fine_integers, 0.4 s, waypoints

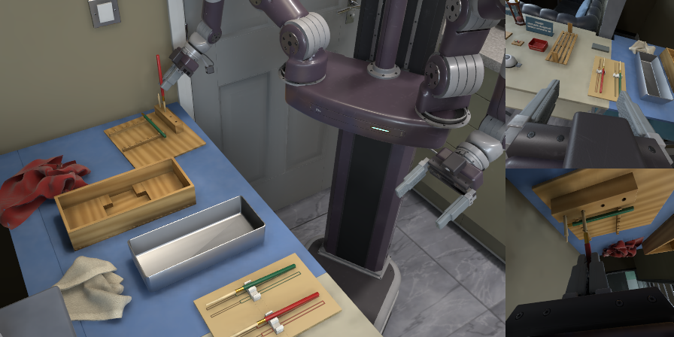R 95 -653 144, 65 -39 -65, 51 86 -1, 8. L 381 231 277, 79 -40 -47, -44 -90 2, 94. Base. Camera 1156 295 971, -66 -38 -65, -50 86 0
9503,-65250,14359,6034,22159,-2846,770,38126,23091,27672,24366,-5493,14617,9400,0,0,0

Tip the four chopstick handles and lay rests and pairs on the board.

9684,-65212,13143,6129,22459,-2750,0,38129,23093,27676,24369,-5490,14608,9400,0,0,0
